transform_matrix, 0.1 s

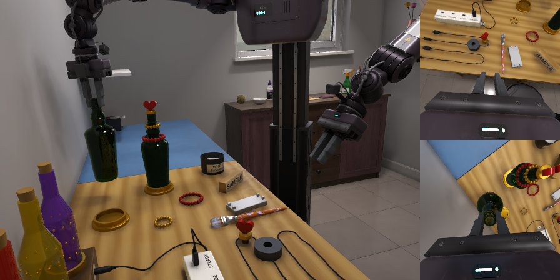R 556 -411 310, -4 -1 -100, -29 96 0, 26. L 423 196 167, 46 -44 -77, -70 -72 -1, 20. Base. Camera 1185 310 429, -84 -47 -27, -47 88 -6
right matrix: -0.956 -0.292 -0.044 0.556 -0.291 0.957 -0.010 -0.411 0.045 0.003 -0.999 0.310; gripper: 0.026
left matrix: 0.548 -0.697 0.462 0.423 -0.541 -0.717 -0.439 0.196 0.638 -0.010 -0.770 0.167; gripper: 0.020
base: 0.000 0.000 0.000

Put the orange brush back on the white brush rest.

right matrix: -0.953 -0.300 -0.050 0.562 -0.300 0.954 -0.017 -0.405 0.053 -0.001 -0.999 0.310; gripper: 0.000
left matrix: 0.551 -0.697 0.459 0.429 -0.538 -0.717 -0.443 0.201 0.638 -0.002 -0.770 0.164
base: 0.032 0.033 0.001
